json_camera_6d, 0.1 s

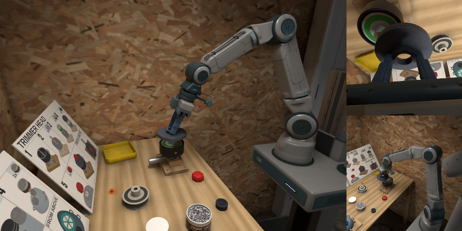R -3 49 772, -39 88 26, 15 34 -93, 42. Base. Camera 1341, 0 -94 -34
{"arm": {"position": [-0.003, 0.049, 0.772], "rotation": [0.908, 0.328, 0.262, 0.146, 0.340, -0.929], "gripper": 0.042}, "base": [0.000, 0.000, 0.000]}

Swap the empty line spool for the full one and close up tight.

{"arm": {"position": [-0.005, 0.040, 0.816], "rotation": [0.915, 0.352, 0.195, 0.068, 0.343, -0.937], "gripper": 0.032}, "base": [0.000, 0.000, 0.000]}
